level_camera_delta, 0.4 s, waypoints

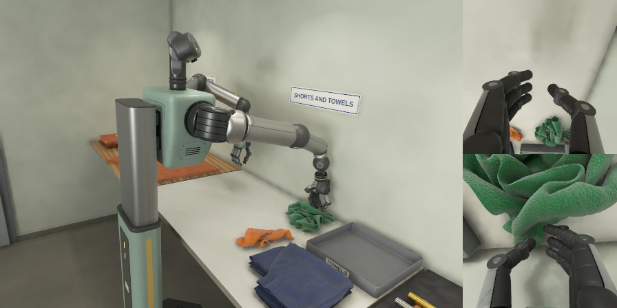R 471 665 1328, 13 99 3, -53 4 85, 18, tips 0 -16 143, 23 17 146, 0 20 147, -23 17 146. L 81 530 1571, 0 100 1, 83 -1 56, 25, tips 0 23 145, 23 -21 146, 0 -20 147, -23 -21 147. Base. Camera 722, 1 30 95, 100 -5 0

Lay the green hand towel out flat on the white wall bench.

R507494498502499502533t500481502i500516500m500513500r500516501 L500500500500500500501t500500500i500500500m500500500r500499500 B500500500
